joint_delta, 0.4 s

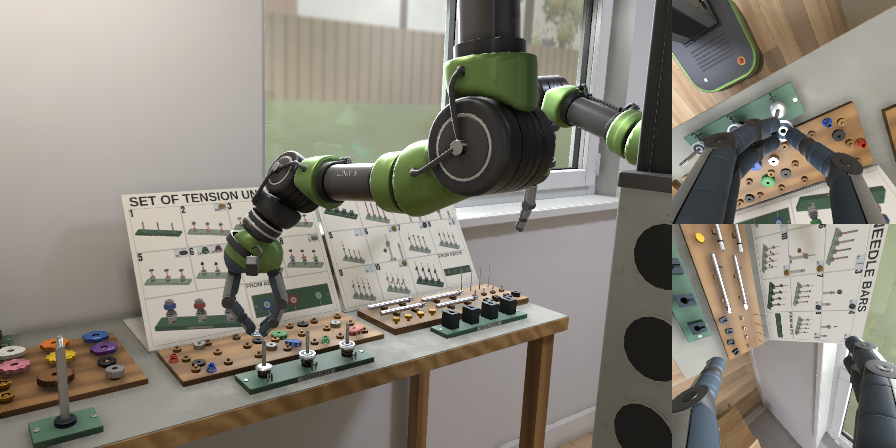R joints 5 -15 124 -5 -104 -5, 456 -266 256, 69 -8 -72, 72 4 69, 126, tips 0 -75 146, 12 74 147, -12 74 147. L joints 10 -14 98 -32 -62 -120, 393 326 95, -2 -3 -100, 50 87 -3, 5, tips 0 10 145, 12 -13 146, -12 -11 147. Torso joints 814. Base. Camera -420 669 423, 84 -50 -19, -51 -86 2

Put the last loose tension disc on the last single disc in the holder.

Rt500500500i500500500m500500500 L492484510498499510495t500494498i500503499m500505498 B500500500
